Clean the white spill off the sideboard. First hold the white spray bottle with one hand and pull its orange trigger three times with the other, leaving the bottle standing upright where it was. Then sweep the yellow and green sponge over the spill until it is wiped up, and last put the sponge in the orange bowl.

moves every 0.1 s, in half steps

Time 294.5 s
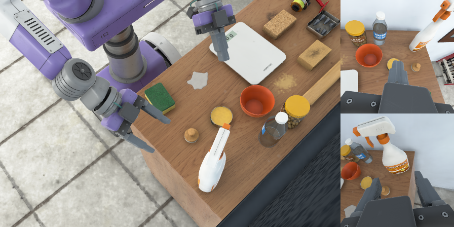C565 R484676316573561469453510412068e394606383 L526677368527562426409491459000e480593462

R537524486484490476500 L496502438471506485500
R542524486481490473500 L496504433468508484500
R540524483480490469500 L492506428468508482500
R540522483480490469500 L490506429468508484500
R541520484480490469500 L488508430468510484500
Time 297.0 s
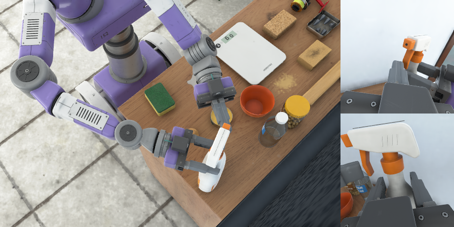C565 R521689305596509474474500404050e400675359 L524679319525509404403500475000e468633422

R500500500500500500491
hold
hold
R505504507 L490500485
R511508513500500500491 L480500469
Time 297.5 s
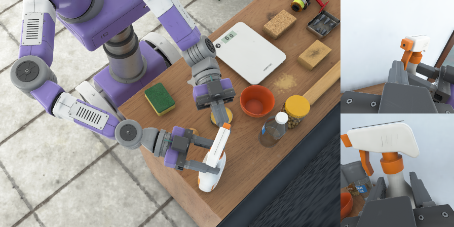C565 R521689305596508473473500404049e400675359 L523680317525509404403500475000e468633422

R515512518 L475500462
R519514521 L471498462
R519516523 L473496469
hold
hold
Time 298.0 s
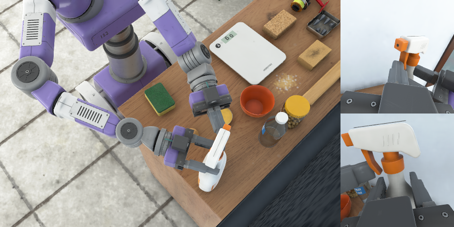C565 R521689305595508470470500405049e400676359 L522680314527509404404499472000e467636421

hold
R522516530 L479498478
R525516531 L478498476
hold
hold
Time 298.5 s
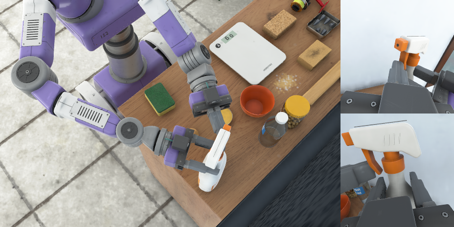C565 R521689305595508470469499405049e400677359 L522680314528509404404499472000e467636421

R518512525 L487500494
R512508519 L499500509
R505504509 L510498520e504488505
R500500500 L516498524
R497500499 L510502515
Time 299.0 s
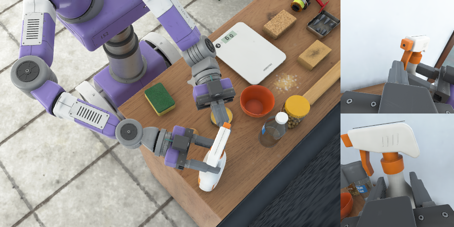C565 R521689306596508474474499404049e400675359 L524679319525509404403500475000e467634422

R499500496 L503500503
R504504505 L491500486
R511508511 L480500469
R515512518 L475502462
R521516526 L469500458
